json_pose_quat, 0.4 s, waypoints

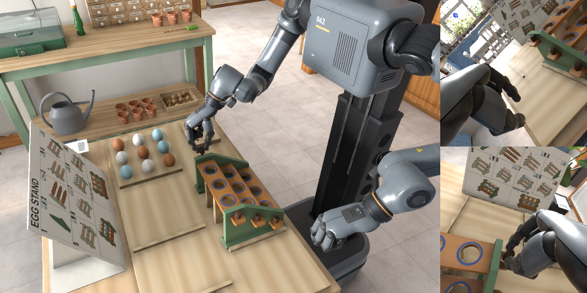R 547 -49 169, 2 25 -97, 94 -33 -7, 2, tips 16 34 123, 25 59 125, 6 45 63, -14 43 56. L 431 389 155, 13 -4 -99, -94 32 -13, 10, tips 17 -27 123, 25 -64 125, 6 -44 75, -13 -40 66. Base. Camera 840 681 812, -34 -69 -63, -89 45 -2
{"right": {"position": [0.547, -0.049, 0.169], "rotation": [0.098, -0.812, -0.570, -0.081], "gripper": 0.002, "thumb": [0.016, 0.034, 0.123], "index": [0.025, 0.059, 0.125], "middle": [0.006, 0.045, 0.063], "ring": [-0.014, 0.043, 0.056]}, "left": {"position": [0.431, 0.389, 0.155], "rotation": [0.041, -0.579, 0.813, -0.051], "gripper": 0.010, "thumb": [0.017, -0.027, 0.123], "index": [0.025, -0.064, 0.125], "middle": [0.006, -0.044, 0.075], "ring": [-0.013, -0.040, 0.066]}, "base": [0.000, 0.000, 0.000]}

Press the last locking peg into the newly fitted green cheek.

{"right": {"position": [0.547, -0.048, 0.164], "gripper": 0.001, "thumb": [0.020, 0.049, 0.118], "index": [0.024, 0.045, 0.119], "ring": [-0.013, 0.043, 0.056]}, "left": {"position": [0.432, 0.389, 0.154], "gripper": 0.011, "thumb": [0.018, -0.027, 0.123], "index": [0.025, -0.065, 0.125], "ring": [-0.013, -0.040, 0.067]}}
